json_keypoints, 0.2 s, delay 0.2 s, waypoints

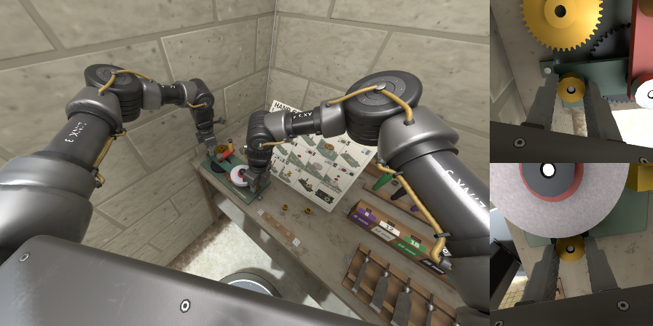R 482 47 68, 0 0 -100, 89 -46 0, 28. L 629 292 69, 1 0 -100, -77 -63 -1, 28. Base. Camera 126 16 619, 64 14 -76, 21 -98 0
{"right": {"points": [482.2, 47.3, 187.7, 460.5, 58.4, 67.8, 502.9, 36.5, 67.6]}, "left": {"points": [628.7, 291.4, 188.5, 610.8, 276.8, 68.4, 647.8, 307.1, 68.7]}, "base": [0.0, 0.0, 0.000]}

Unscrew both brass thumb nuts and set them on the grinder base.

{"right": {"points": [486.2, 46.8, 187.6, 475.8, 44.3, 67.7, 495.3, 48.8, 67.5]}, "left": {"points": [628.4, 291.2, 188.3, 627.0, 282.0, 68.2, 630.2, 301.8, 68.3]}, "base": [0.2, 0.0, 0.001]}
